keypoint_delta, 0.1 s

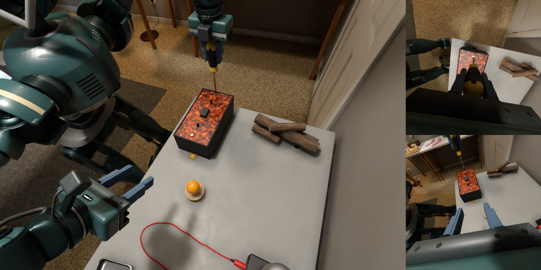R -177 367 156, 39 57 72, 87 1 -49, 46. L -11 373 538, -1 100 1, 89 1 -45, 33. Base. Camera 628, -9 82 56, 99 11 0

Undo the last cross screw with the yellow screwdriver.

R500500500 L499500500464500508536500494 B500500500
